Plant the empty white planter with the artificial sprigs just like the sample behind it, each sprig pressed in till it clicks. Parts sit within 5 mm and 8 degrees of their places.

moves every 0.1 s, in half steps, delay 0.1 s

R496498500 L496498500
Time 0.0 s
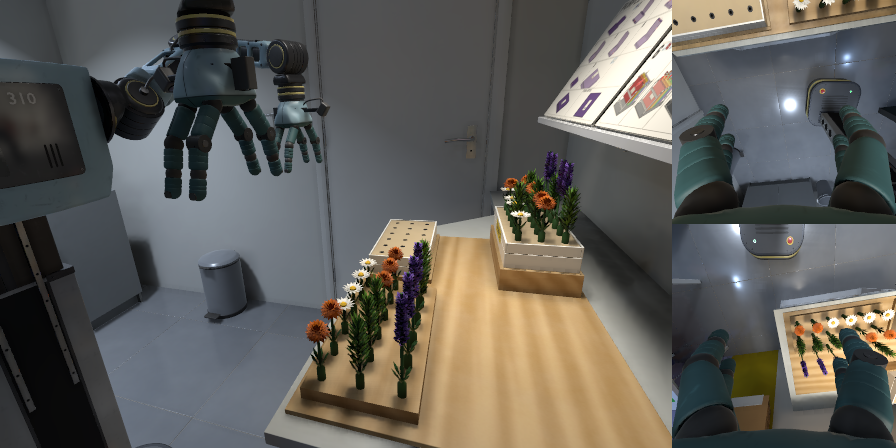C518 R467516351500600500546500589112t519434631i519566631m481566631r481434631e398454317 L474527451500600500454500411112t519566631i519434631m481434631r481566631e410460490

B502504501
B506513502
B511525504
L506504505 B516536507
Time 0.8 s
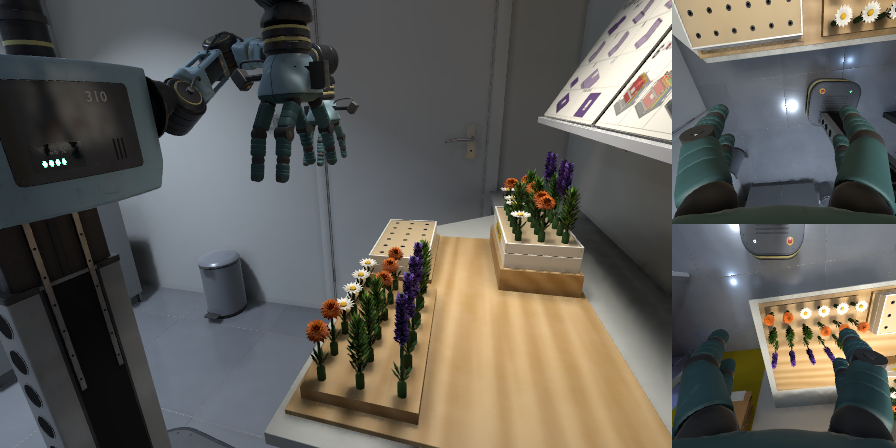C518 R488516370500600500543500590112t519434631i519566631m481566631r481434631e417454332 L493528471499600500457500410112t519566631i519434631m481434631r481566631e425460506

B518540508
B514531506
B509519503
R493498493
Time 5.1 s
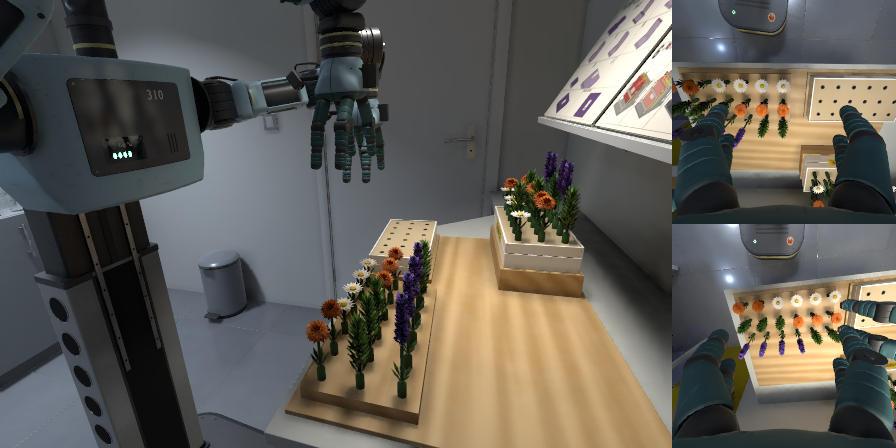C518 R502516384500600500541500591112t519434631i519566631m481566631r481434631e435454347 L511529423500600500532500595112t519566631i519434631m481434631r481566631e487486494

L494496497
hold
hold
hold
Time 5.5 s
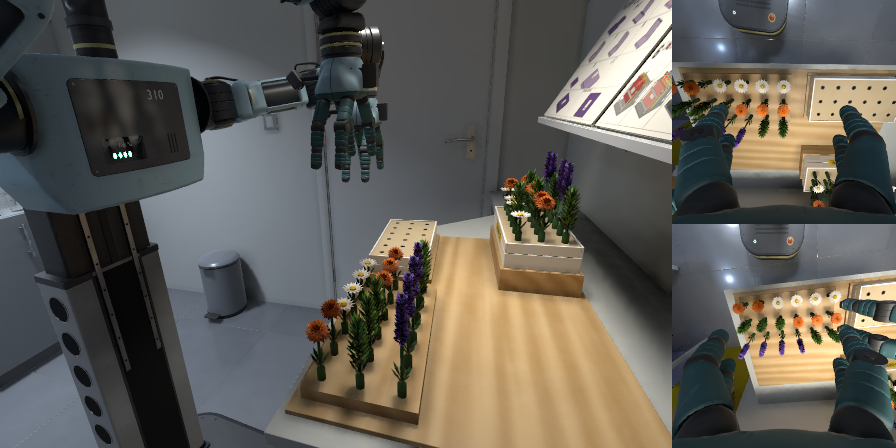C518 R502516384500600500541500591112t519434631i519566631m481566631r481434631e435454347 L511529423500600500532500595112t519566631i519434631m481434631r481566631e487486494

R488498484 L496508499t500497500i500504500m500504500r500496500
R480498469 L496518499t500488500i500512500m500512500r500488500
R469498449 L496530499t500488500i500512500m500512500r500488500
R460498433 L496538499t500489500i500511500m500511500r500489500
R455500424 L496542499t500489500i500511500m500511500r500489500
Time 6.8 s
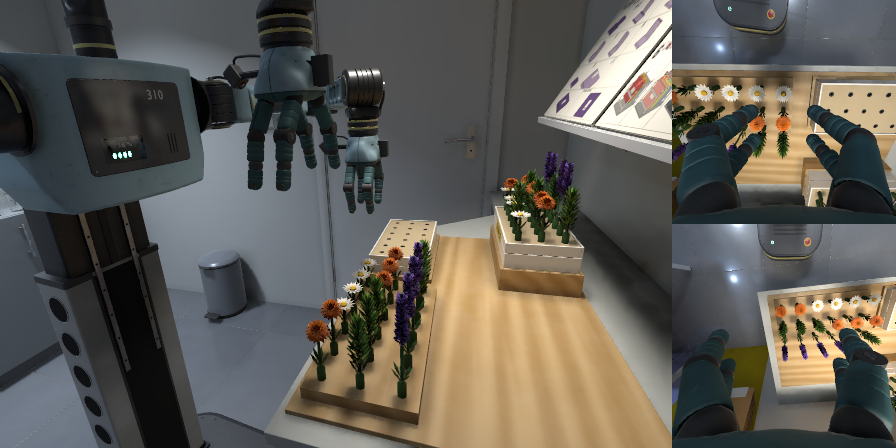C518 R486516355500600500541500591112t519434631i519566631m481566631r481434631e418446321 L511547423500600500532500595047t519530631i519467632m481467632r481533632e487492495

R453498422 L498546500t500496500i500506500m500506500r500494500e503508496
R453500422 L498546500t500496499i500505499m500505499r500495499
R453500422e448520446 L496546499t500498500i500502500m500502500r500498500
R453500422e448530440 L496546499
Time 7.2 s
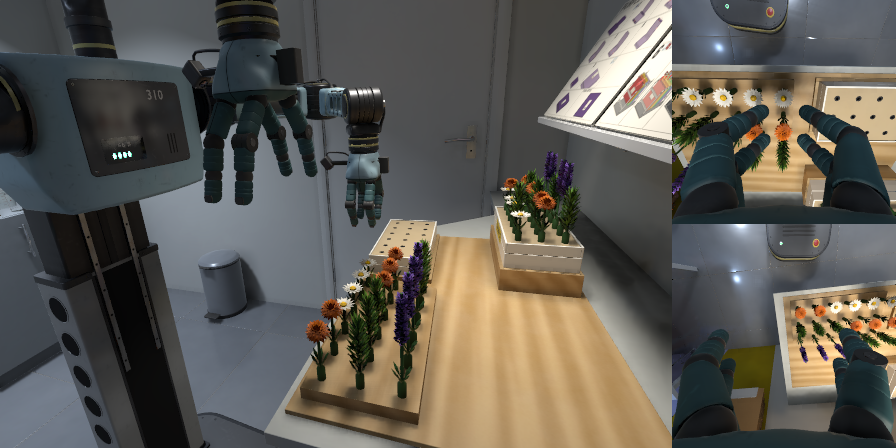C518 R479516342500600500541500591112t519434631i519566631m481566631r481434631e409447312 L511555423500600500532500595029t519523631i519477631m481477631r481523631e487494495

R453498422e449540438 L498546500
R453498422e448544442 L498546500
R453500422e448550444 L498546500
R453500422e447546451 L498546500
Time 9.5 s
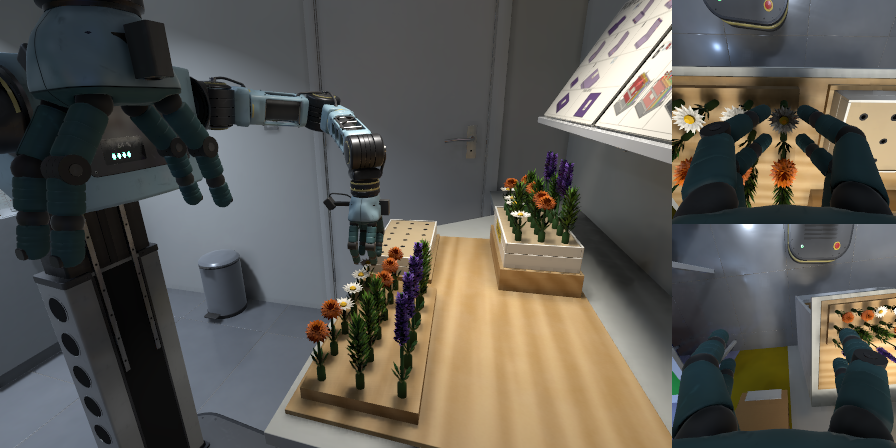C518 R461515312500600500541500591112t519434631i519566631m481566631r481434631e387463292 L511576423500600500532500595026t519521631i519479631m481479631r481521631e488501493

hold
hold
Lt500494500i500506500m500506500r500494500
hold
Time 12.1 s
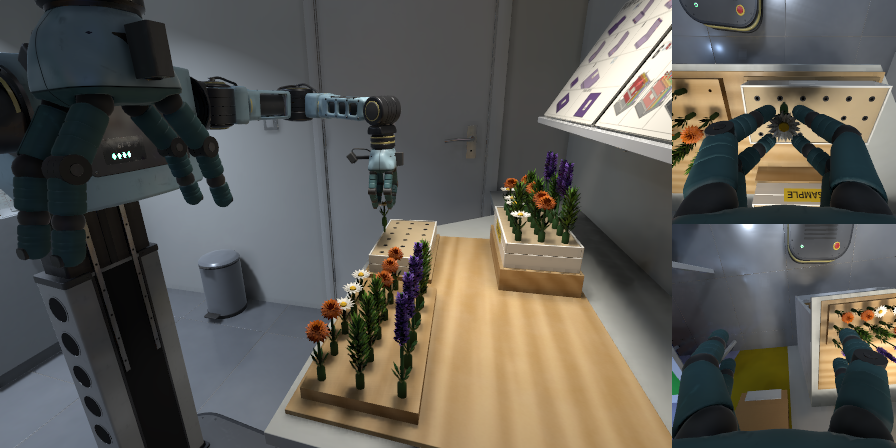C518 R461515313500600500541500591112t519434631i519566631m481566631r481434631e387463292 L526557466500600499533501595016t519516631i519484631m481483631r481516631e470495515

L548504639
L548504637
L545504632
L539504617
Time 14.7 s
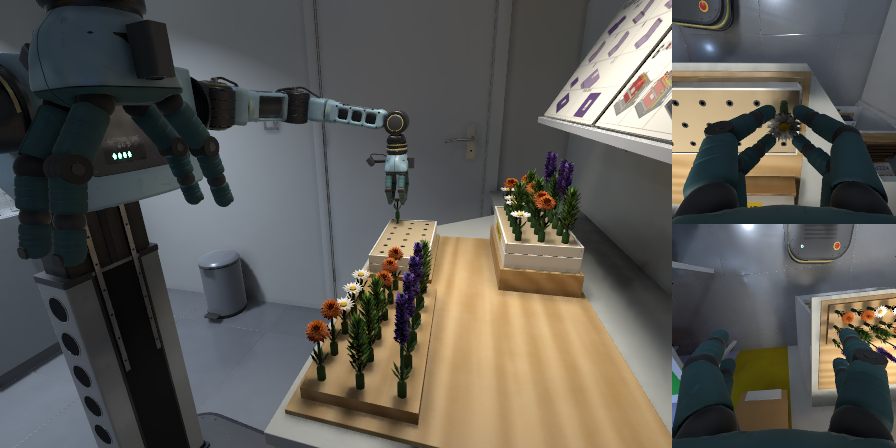C518 R462515313500600500541500591112t519434631i519566631m481566631r481434631e387463292 L540567504500600500533500595017t519517631i519483631m481483631r481517631e466496518

hold
hold
L498510500
L498522500
L498528500
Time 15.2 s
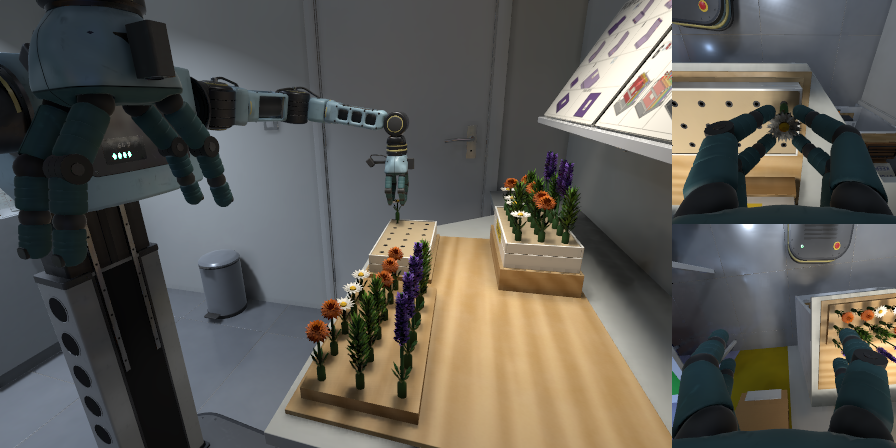C518 R462515313500600500541500591112t519434631i519566631m481566631r481434631e387463292 L540567504500600500533500595017t519517631i519483631m481483631r481517631e466496518

L498522498
L496514497
L496512499
Li501508497m501508497
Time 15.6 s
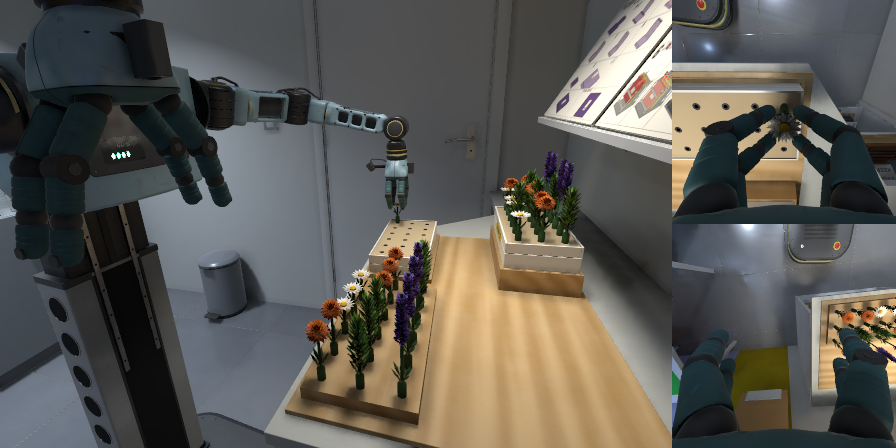C518 R461515312500600500541500591112t519434631i519566631m481566631r481434631e387463292 L540570504501600500532500595017t519517631i519484631m481484631r481517631e467496517

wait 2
L498502500
L498496500
L498494500
hold
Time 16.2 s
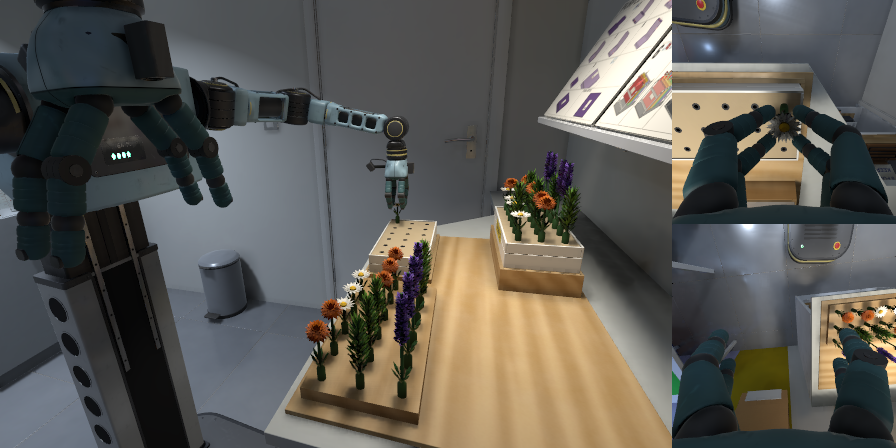C518 R461515313500600500541500591112t519434631i519566631m481566631r481434631e388463292 L540570504500600500533500595017t519517631i519483630m481483630r481517631e467496517

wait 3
Lt499495499i501507498m501507498r501492498
L498498500t500498499i500502499m500502499r500497499
Lt500501500i500499500m500499500r500501500
L498496498t500503500i500497500m500497500r500503500
L496472497t500503500r500503500
L495444491
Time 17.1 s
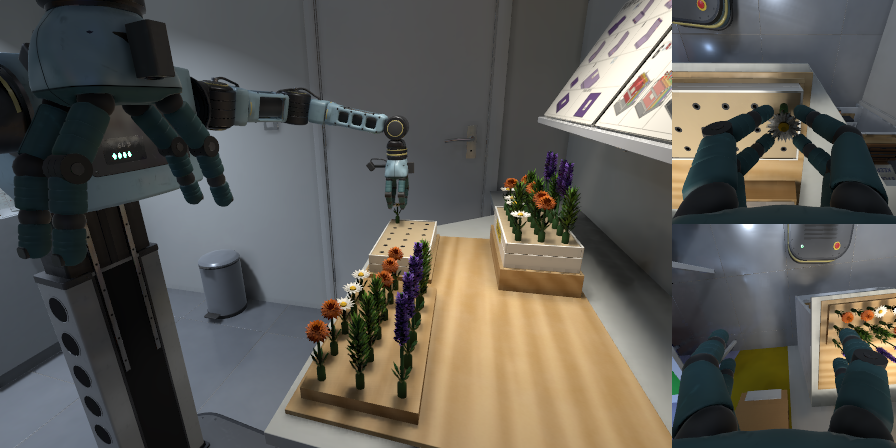C518 R461515313500600500541500591112t519434631i519566631m481566631r481434631e387463292 L540570504500600500533500595020t519518631i519481631m481481631r481518631e467496517

L488428474
L479432452t500501500i500499500m500499500r500501500
L471446427t500502500m500499500r500501500
L464464406i500499500r500501500
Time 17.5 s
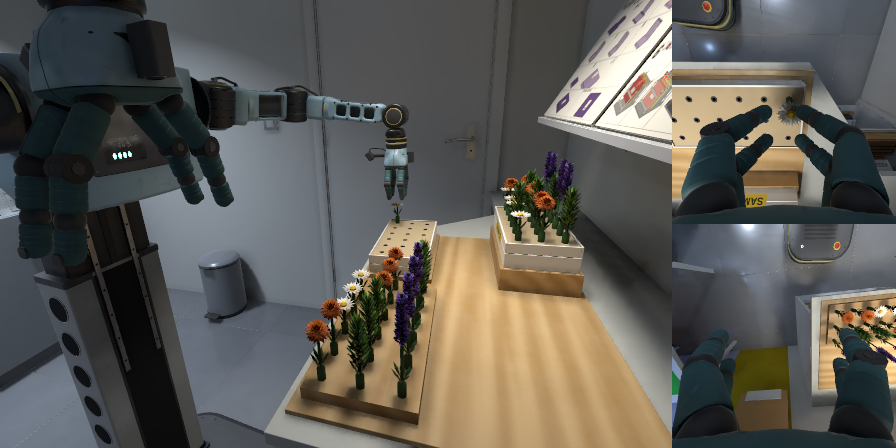C518 R461515313500600500541500591112t519434631i519566631m481566631r481434631e387463292 L539561500501600500533500595024t519520631i519480631m481480631r481521631e465495519

L458478389i500499500m500499500r500501500
L452492375
L449504367i500499500
L448512363
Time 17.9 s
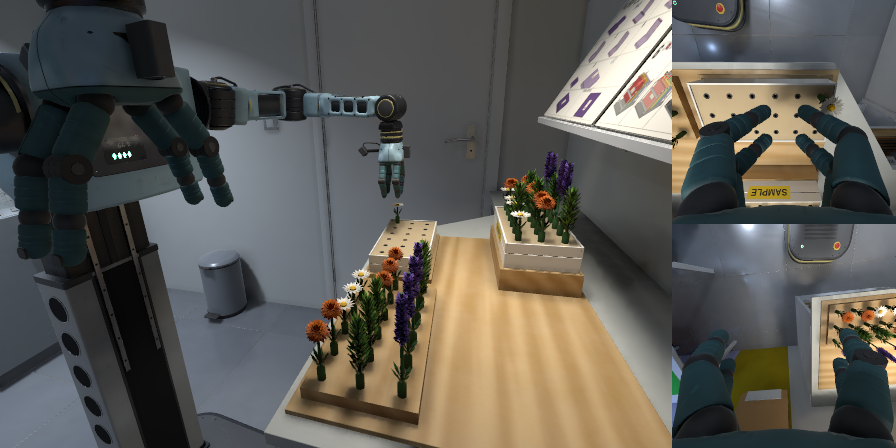C518 R462515313500600500541500591112t519434631i519566631m481566631r481434631e387463292 L533556484501600501533499595027t519522631i519479631m481479631r481522631e465494519

L448518363
L446524362e550508461
L446528362
L448530363
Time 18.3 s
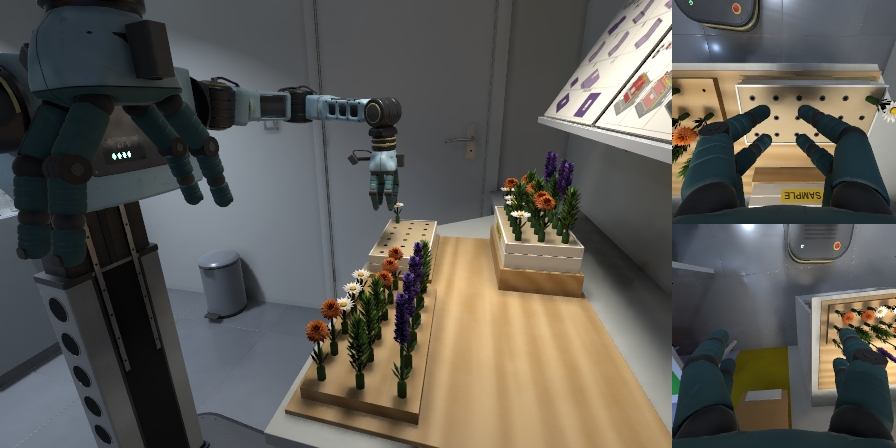C518 R461515313500600500541500591112t519434631i519566631m481566631r481434631e387463292 L525559461500600501532499595027t519522631i519478631m481478631r481522631e471496515

L448532363
L448532365
L449534367
L451534371
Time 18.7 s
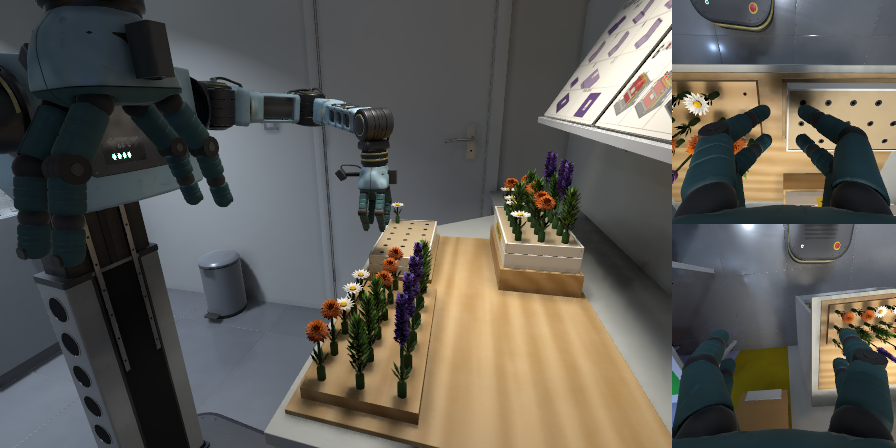C518 R461515313500600500541500591112t519434631i519566631m481566631r481434631e387463292 L517564438500600501532499595027t519522631i519478631m481478631r481522631e480499505

L453532380
L458530392
L465524412e531514426
L472518431e521512442
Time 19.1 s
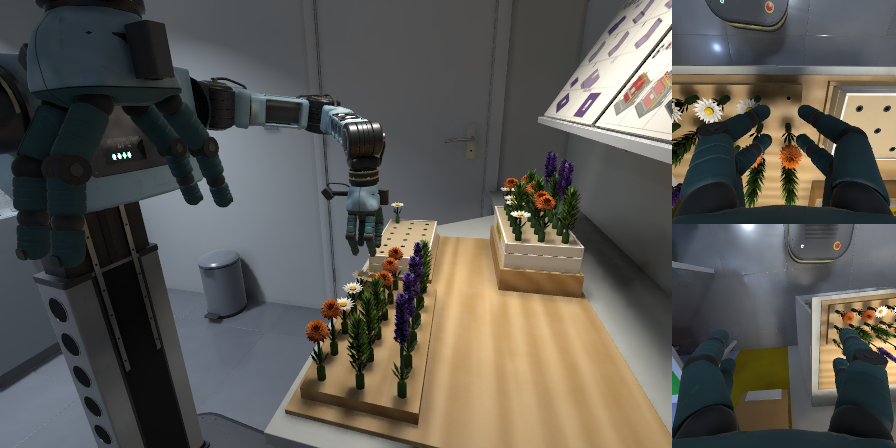C518 R461515312500600500541500591112t519434631i519566631m481566631r481434631e387463292 L510570418500600501532499595027t519522631i519478631m481478631r481522631e489503491

L482512457e514504460
Le505506482
hold
hold
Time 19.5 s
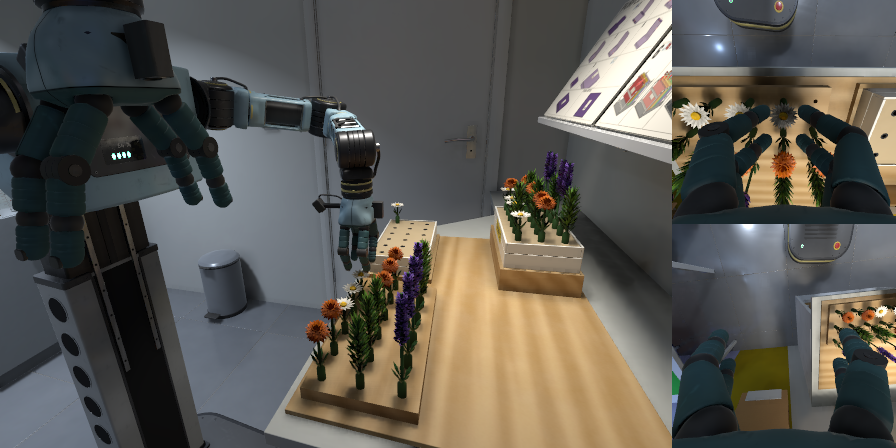C518 R461515312500600500541500591112t519434631i519566631m481566631r481434631e387463292 L506572409500600500533500595027t519522631i519478631m481478631r481522631e492505483

hold
hold
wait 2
L499498504
hold
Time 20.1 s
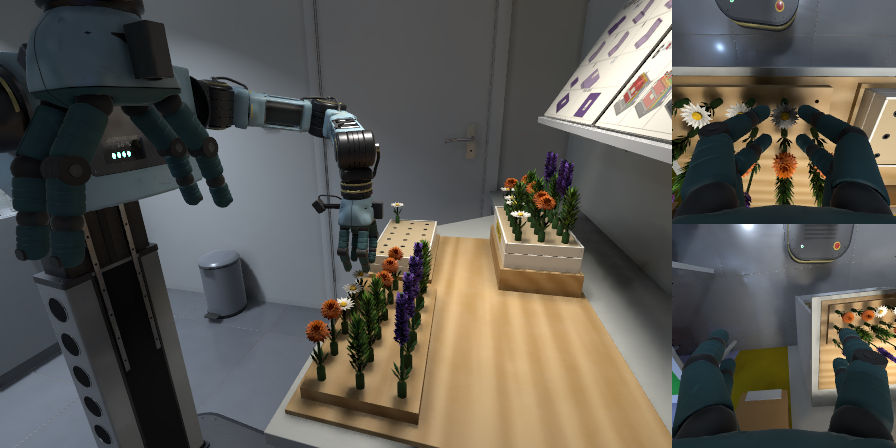C518 R461515312500600500541500591112t519434631i519566631m481566631r481434631e387463292 L506572409500600500533500595027t519522631i519478631m481478631r481522631e491505483

hold
hold
hold
L498516502
L498532502i500501500m500501500r500499500
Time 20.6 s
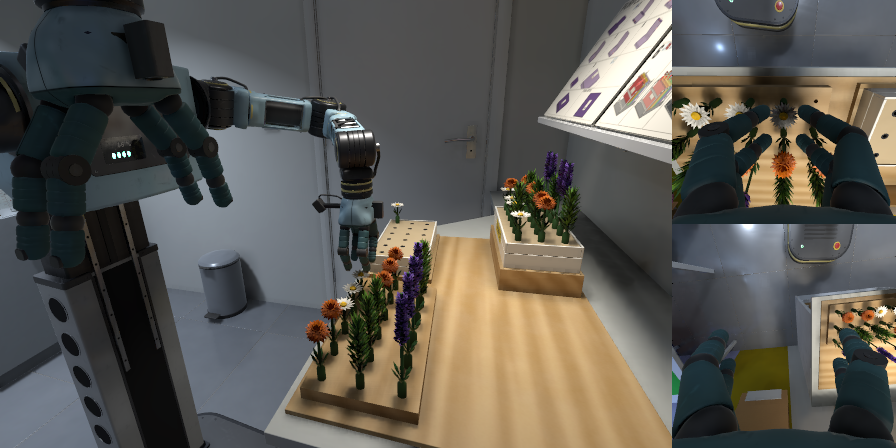C518 R461515312500600500541500591112t519434631i519566631m481566631r481434631e387463292 L506572409500600500533500595027t519522631i519478631m481478631r481522631e491505483

L498538502t500497499i500506498m500506498r500494498
L498532500t500501500i500500501m500500501r500499500
L498520500t500497500i500504499m500504499r500495499
Lt500501501i500498501m500498501r500501501
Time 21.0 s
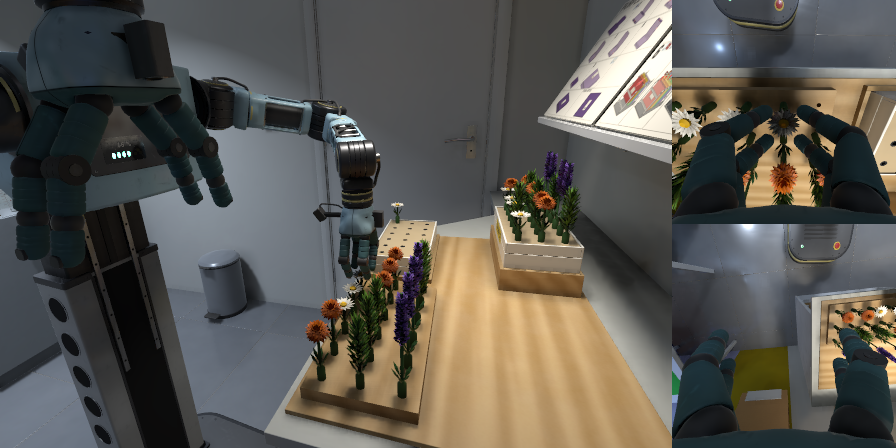C518 R461515312500600500541500591112t519434631i519566631m481566631r481434631e387463292 L506577409500600500533500595023t519521630i519481630m481481630r481519630e491507483

Lt500498500i500504499m500504499r500496499
Lt500496501i500499501m500504501r500502501
hold
Lt499500500i500501500m500499500r500499500
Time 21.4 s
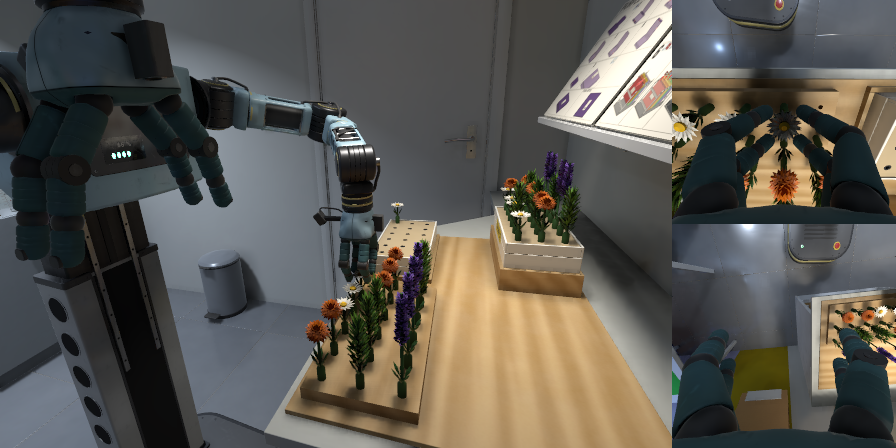C518 R461515312500600500541500591112t519434631i519566631m481566631r481434631e387463292 L506579409500600500533500595022t519520631i519481631m481482631r481518631e491508482

Lt499498498i500507498m500505497r500493498
Lt500495497i500511496m500510495r500489496
Li500509497r500491497
Lm500508498
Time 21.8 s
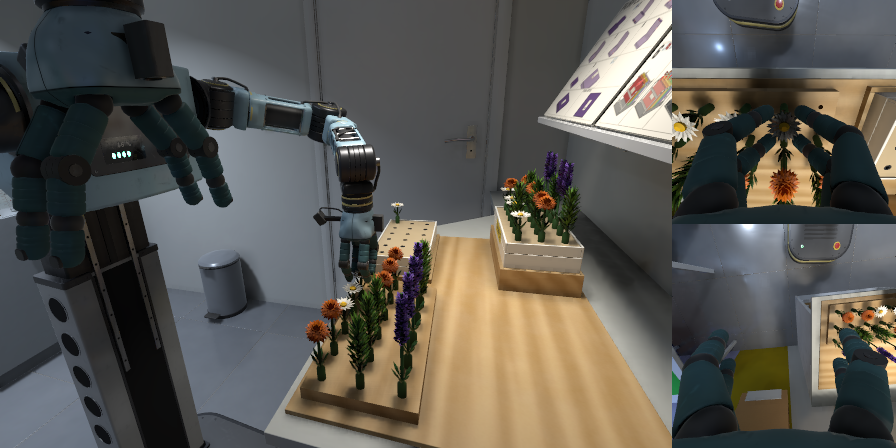C518 R461515312500600500541500591112t519434631i519566631m481566631r481434631e387463292 L506579409500600500533500595019t519518630i519482630m481484630r481517630e491508482

Lm500506499
Lm500505499
hold
hold
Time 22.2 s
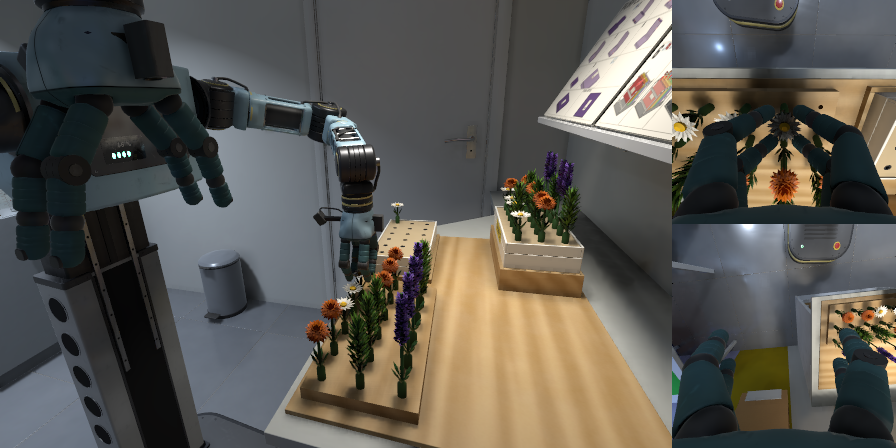C518 R461515312500600500541500591112t519434631i519566631m481566631r481434631e387463292 L506579409500600500533500595017t519516630i519483630m481486630r481517630e491508482

L500468502
L499436506
L507418523
L513418546
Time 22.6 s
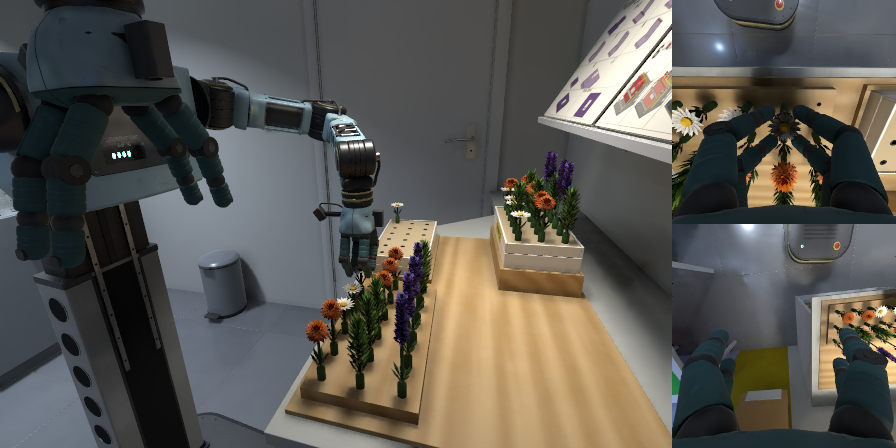C518 R461515312500600500541500591112t519434631i519566631m481566631r481434631e387463292 L506575409500600500533500595017t519516630i519483630m481486630r481516630e491506483

L523430572
L532440594
L540456613
L544466626
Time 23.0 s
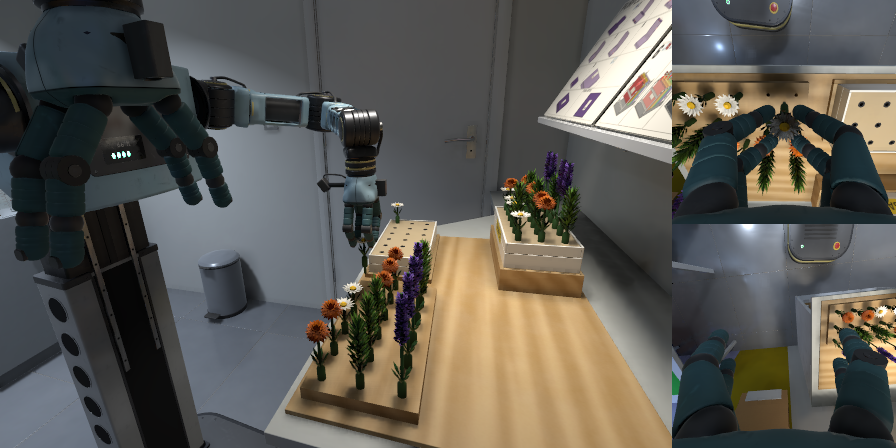C518 R461515312500600500541500591112t519434631i519566631m481566631r481434631e387463292 L510563419500600500533500595017t519516630i519483630m481486630r481516630e488501492

L546476634
L546484638
L548490639
L548496639
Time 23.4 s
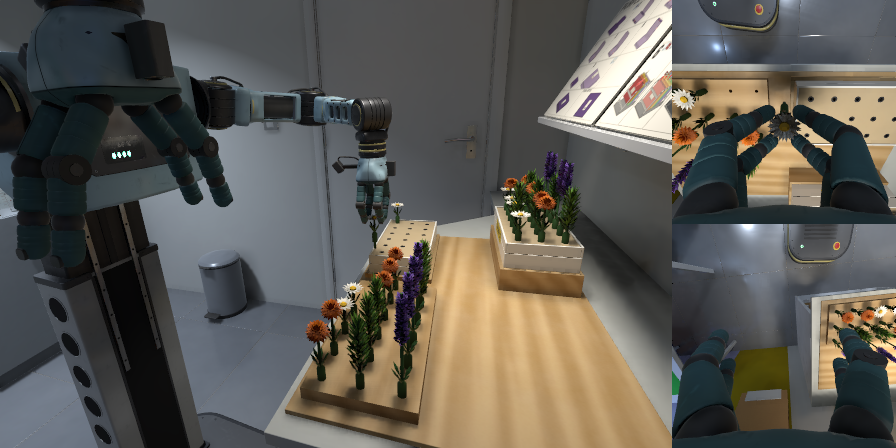C518 R461515313500600500541500591112t519434631i519566631m481566631r481434631e387463292 L518558440500600499533501595017t519516630i519483630m481486630r481516630e479498507

L548500637
L546502634
L542504626
L538504613
